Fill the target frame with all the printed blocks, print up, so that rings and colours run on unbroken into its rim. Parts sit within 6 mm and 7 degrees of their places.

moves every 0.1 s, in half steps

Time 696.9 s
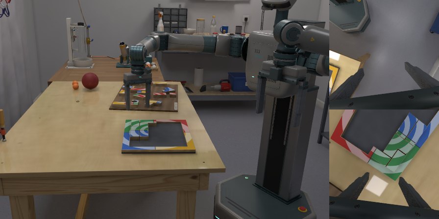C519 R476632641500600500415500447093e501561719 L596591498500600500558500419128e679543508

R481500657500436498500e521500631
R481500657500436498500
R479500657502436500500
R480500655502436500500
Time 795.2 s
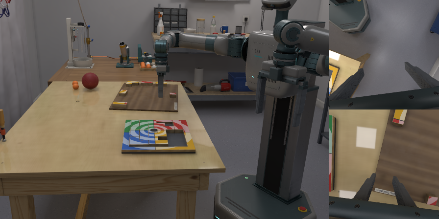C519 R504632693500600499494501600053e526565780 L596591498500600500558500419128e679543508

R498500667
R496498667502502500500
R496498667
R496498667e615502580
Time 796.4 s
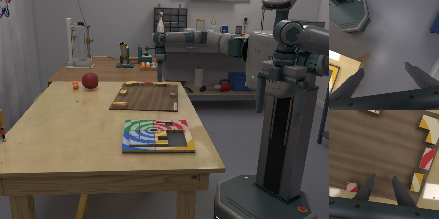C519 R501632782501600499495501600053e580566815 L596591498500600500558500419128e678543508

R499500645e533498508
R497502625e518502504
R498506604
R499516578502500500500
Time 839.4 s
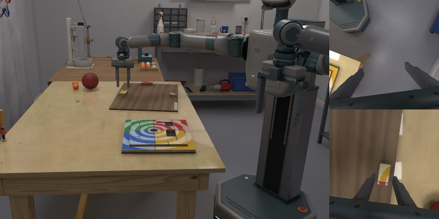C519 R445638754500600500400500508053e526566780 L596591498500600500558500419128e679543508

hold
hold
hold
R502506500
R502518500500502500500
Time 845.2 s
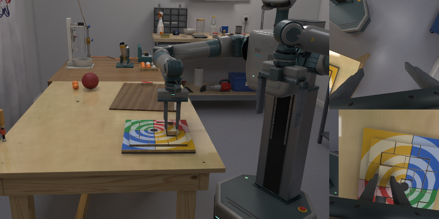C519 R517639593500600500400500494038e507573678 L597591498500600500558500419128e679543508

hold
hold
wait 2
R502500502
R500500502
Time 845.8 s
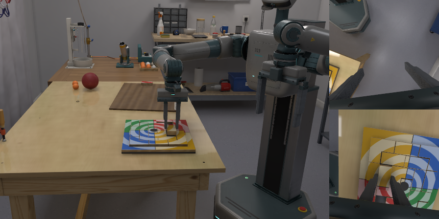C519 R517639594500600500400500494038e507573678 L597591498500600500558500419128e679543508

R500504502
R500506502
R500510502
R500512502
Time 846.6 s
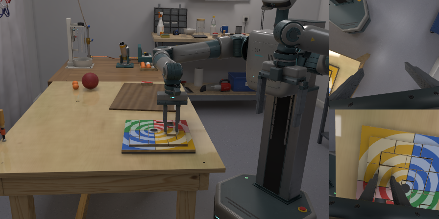C519 R517643594500600501400500494038e507575678 L597591498500600500558500419128e679543508

R502510502
hold
hold
hold
hold
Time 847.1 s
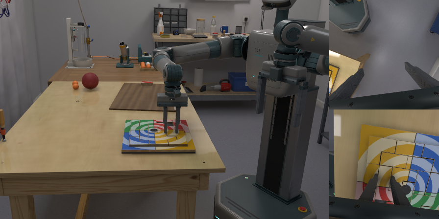C519 R517645594500600500400500494038e507576678 L597591498500600500558500419128e679543508

R500500502498500500510
R500500502498500500506
hold
hold
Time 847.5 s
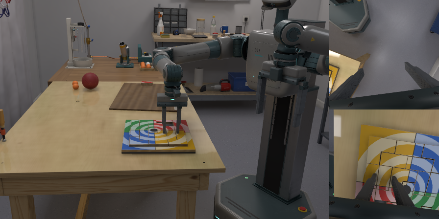C519 R517645593500600500400500494048e507576678 L597591498500600500558500419128e679543508

R502490504
R502478504
R499456508500502500500
R498432516500504500500
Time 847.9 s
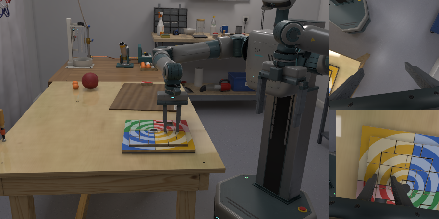C519 R517643594500600500400500494044e507575679 L597591498500600500558500419128e679543508

R493428539500510500509
R488446571500516500500
R481472609500524500500
R473490640502528500500e477494628
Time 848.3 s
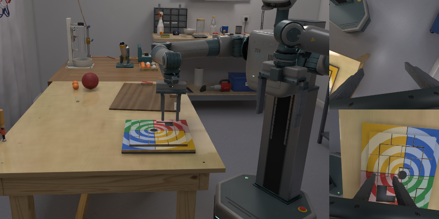C519 R515633601500600499400500501053e504570688 L597591498500600500558500419128e679543508

R471496658502532498500e480496649
R470498668500534498500e491496660
R472500670500536498500
R472498672502534498500
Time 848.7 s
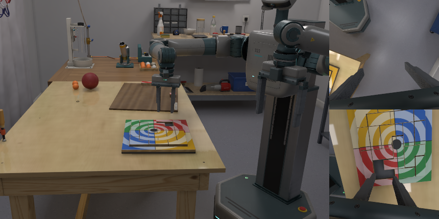C519 R510632627500600499402500519053e501569716 L597591498500600500558500419128e679542508

R471500674502534500500
R470500672502534500500
R470498672502536500500
R470500672502536498500
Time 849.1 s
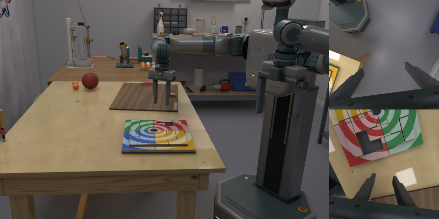C519 R504632659500600499409500541053e507569745 L596591498500600500558500419128e679542508

R470498672502534498500
R470500670500534498500
R472498670500534500500
R472498670500534500500
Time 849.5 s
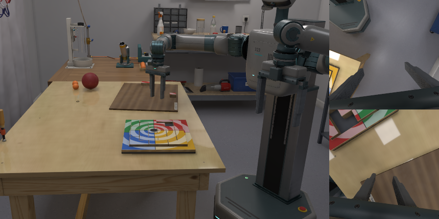C519 R499632688500600499419501559053e519567771 L596591498500600500558500419128e679542508

R472498670502534500500
R470498670502534500500
R470498670502536500500
R472498670502536500500e593486582
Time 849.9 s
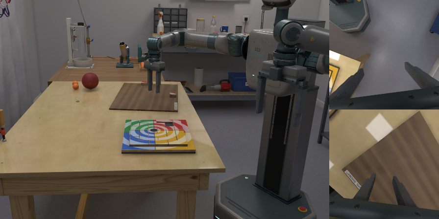C519 R493632717500600499433501574053e536564791 L596591498500600500558500419128e679542508

R472498670502536500500e588488573
R472498670502534500500e583492562
R470498670502534500500e576492551
R470498670502534500500e566492540
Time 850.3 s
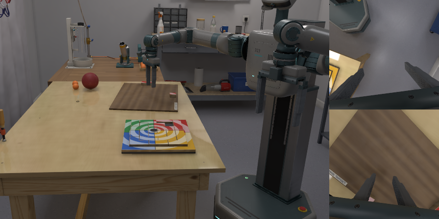C519 R489632742501600500447501585053e552562802 L596591498500600500558500419128e679543508

R472500668502534500500e559494533
R472498668502534502500e547496526
R472498668502534502500
R470498668502534502500
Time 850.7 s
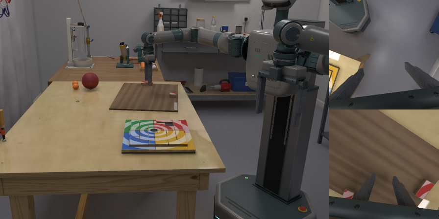C519 R483633771501600499466501594053e561561807 L596591498500600500558500419128e679543508

R473498664502534500500
R474498654502534500500
R476498636502534500500
R478502616502532502500e485510494
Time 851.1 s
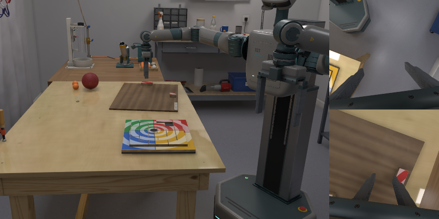C519 R478633801501600499488501599053e562560808 L596591499500600500558500419128e679543508

R483510591504526502500e481510492
R488520565504520502500
R493524541504514500500
R495520522502510500500
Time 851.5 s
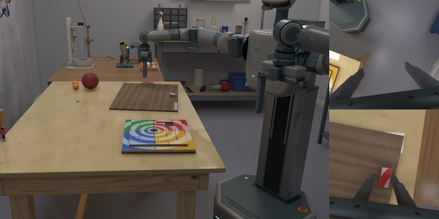C519 R476636814501600499502501600053e560561807 L596591499500600500558500419128e679543508

R499512510
hold
hold
hold
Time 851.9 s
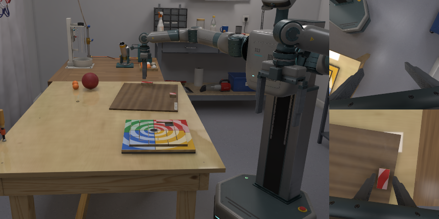C519 R475638816501600500504500600053e559562806 L596591499500600500558500419128e679543508

hold
hold
R500496498
R500496496
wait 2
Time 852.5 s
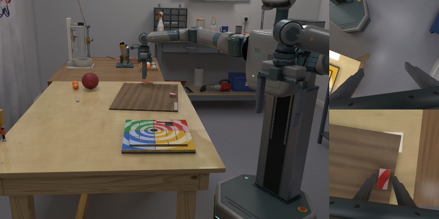C519 R475637815501600500504500600053e559562806 L596591499500600500558500419128e679543508

hold
R504508498
R506520499
R506536499
R504544498
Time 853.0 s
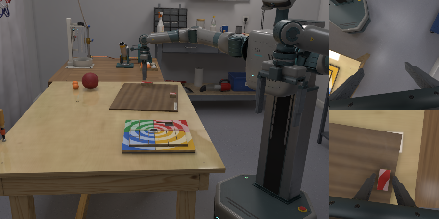C519 R475640815501600500504500600053e559562806 L596591499500600500558500419128e679543508

R504540498
R502530500
R502514500
R502506500500500500473
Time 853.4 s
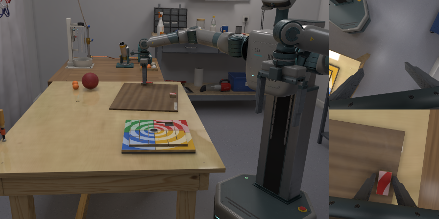C519 R475647815501600500504500600053e558562806 L596591499500600500558500419128e679543508

hold
hold
hold
R502494500
R502484500
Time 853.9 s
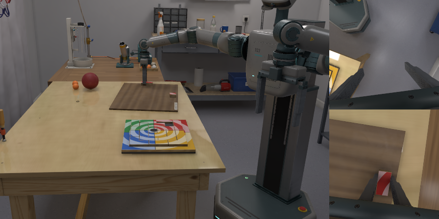C519 R475647815501600500504500600038e558562806 L596591499500600500558500419128e679543508

R502468500
R504442498
R505424493500498500500
R507434479500488500500
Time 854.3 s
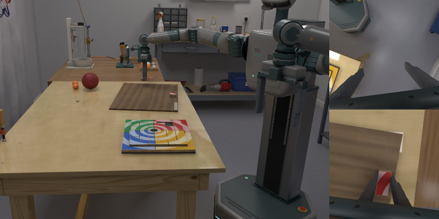C519 R476640815501600500504500600038e559561807 L596591499500600500558500419128e679543508

R511456457500476500500e513504508
R517480423500460500500
R523492392500446500500
R530496363498432500500
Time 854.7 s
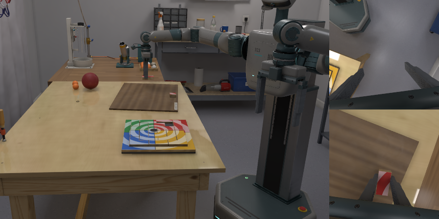C519 R478634801500600501479499598038e562561808 L596591499500600500558500419128e679543508

R534496347498426500500
R535496339498424500500
R535498337498424498500e477504489
R535498337496424498500e466510484
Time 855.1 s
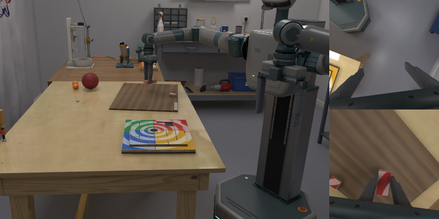C519 R484634775500600501439499579038e562560808 L596591498500600500558500419128e679543508

R536498335496424498500e456514479
R536498335498424498500
R536498335498424498500
R535498337498422498500
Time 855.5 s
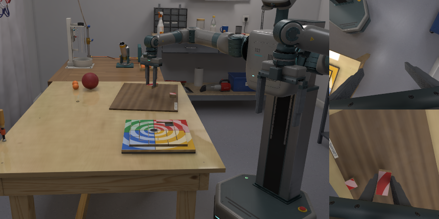C519 R489634747500600501411500545038e554562804 L596591498500600500558500419128e679543508

R535498337498422498500
R535498337498424500500
R535498337498424500500
R535496337498424500500
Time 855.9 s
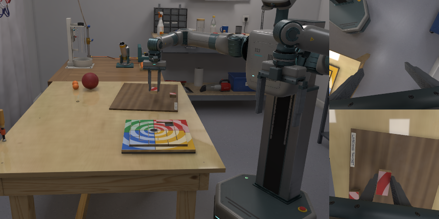C519 R495634719500600501400500501038e540564794 L596591498500600500558500419128e679543508

R535498339498424498500
R535498339498424500500e400512393
R535498339498424500500
R535496339498424500500
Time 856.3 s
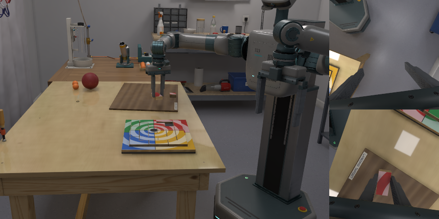C519 R500634695500600500407500462038e523566777 L596591498500600500558500419128e679543508

R535496339498424500500
R535498339500424500500
R535498339500424500500
R535498341498424500500e440506344
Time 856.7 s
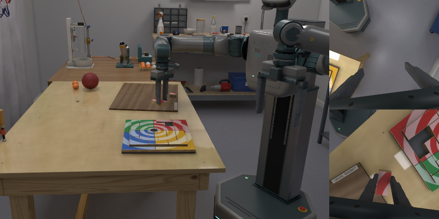C519 R506634664500600501438501422038e509569752 L596591498500600500558500419128e679543508

R534498345498424500500
R531496357498426500500
R530498369498428500500
R523504390498434500500
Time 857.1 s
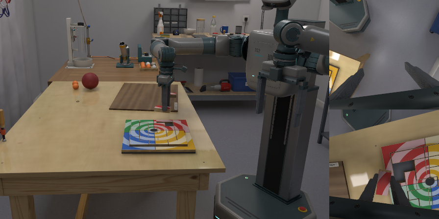C519 R511634640501600501477501403038e502569727 L596591498500600500558500419128e679543508

R521512412498440502500
R513524439498454502500
R511532461498468502500
R505530478498482500500
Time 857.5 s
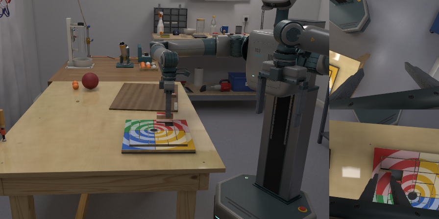C519 R513638630500600500502500400038e501572714 L597591498500600500558500419128e679543508

R503520490
R500508498500496500500
hold
hold
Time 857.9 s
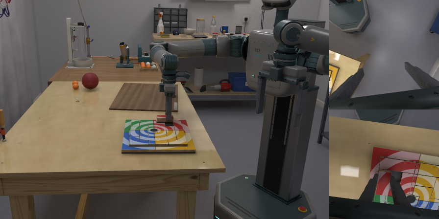C519 R514640628500600500506500400038e501573712 L597591498500600500558500419128e679543508

hold
hold
hold
R499500506
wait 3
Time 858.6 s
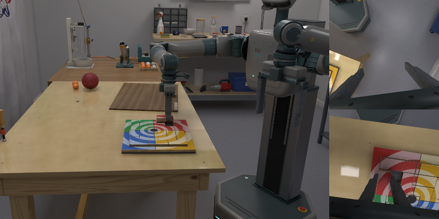C519 R514641629500600500506500400038e501573713 L597591498500600500558500419128e679543508

R502498502
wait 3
R500500500500502500500
R500504500
R500508500
R502512502
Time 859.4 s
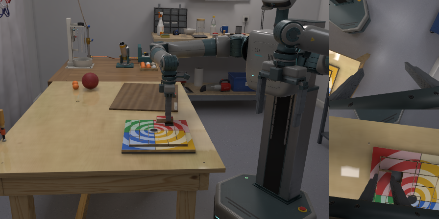C519 R514642628501600500505500400038e501574712 L597591498500600500558500419128e679543508

R502512502
R502512502
R500512502
R500512502
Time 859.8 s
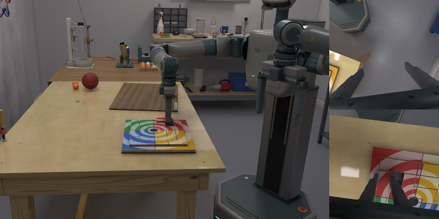C519 R514644628501600500505500400038e502575713 L597591498500600500558500419128e679543508

R500512502
R502512502
R502512502
R502510502
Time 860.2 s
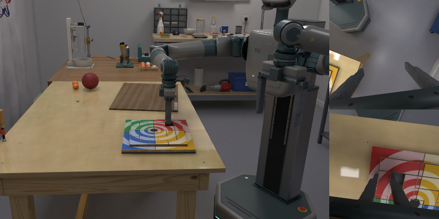C519 R514646628501600500505500400038e502576713 L597591498500600500558500419128e679543508

hold
hold
hold
R502500502500500500510
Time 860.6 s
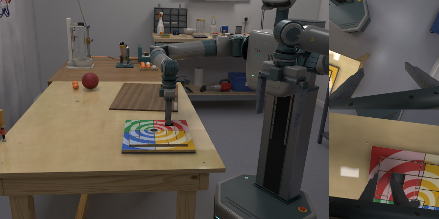C519 R514647628500600500505500400040e502577713 L597591498500600500558500419128e679543508

R502500502500500500506
hold
R500498502
R500492502
R500478502
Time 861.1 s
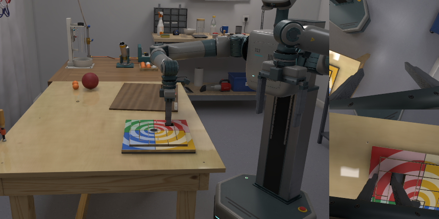C519 R514647629500600500505500400044e502577713 L597591498500600500558500419128e679543508

R500454504
R501426508e496456502
R503420527500500500509
R506436553
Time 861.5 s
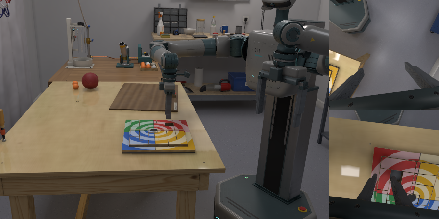C519 R514639629500600500505500400044e501571714 L596591498500600500558500419128e679543508

R508462590
R509482624
R512494652
R514500667
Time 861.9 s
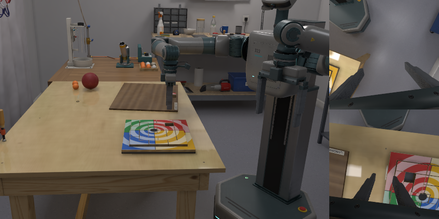C519 R515632648500600500505500400053e503568732 L596591498500600500558500419128e679543508

R516500673500498498500
R515500675
R514498675e584488673
R513500677e601484671
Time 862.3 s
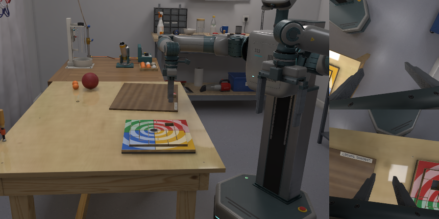C519 R517632673500600499506499400053e514568762 L596591498500600500558500419128e679543508

R515498677e616480663
R515500675
R516498673
R516498673
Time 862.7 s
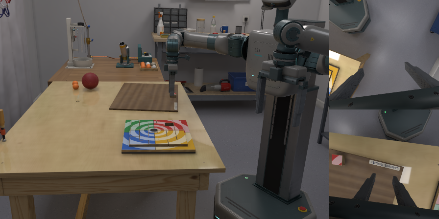C519 R519633707500600499506499400053e536564790 L596591498500600500558500419128e679543508

R514498669502498500500
R515498659e650486592
R514500641e633488568
R512504620e615490552
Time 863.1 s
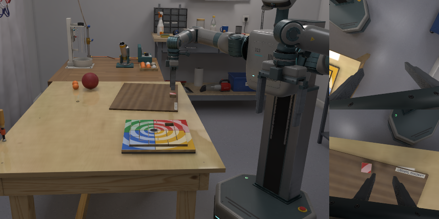C519 R521632734500600499507499400053e563561808 L596591498500600500558500419128e679543508

R509512596e587488534
R506522571e556492519
R505524547e535496512
R503522527
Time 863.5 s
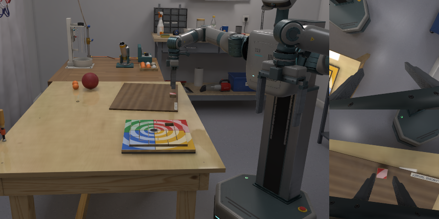C519 R522636748500600500507500400053e576560813 L596591498500600500558500419128e679543508

R503512512
hold
hold
hold
hold
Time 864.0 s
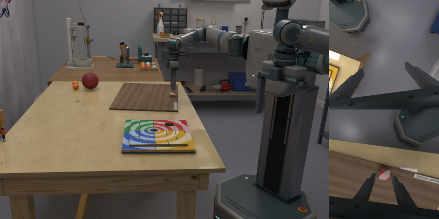C519 R522637749500600500507500400053e577559814 L596591498500600500558500419128e679542508

hold
hold
R502500498
hold
hold
R502498500
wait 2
R502508500
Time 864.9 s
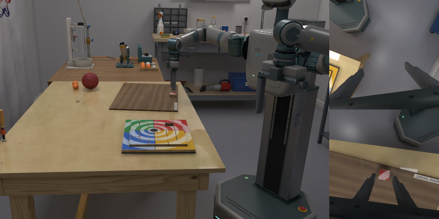C519 R522638749500600500507500400053e577559814 L596591498500600500558500419128e679542508

R502518500
R502532500
R502538502
R502536502
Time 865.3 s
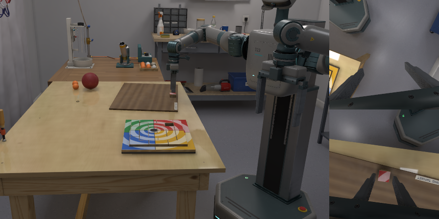C519 R522642749500600500507500400053e576559813 L596591498500600500558500419128e679542508

R502526500
R502514500
R502506500500500500473
hold
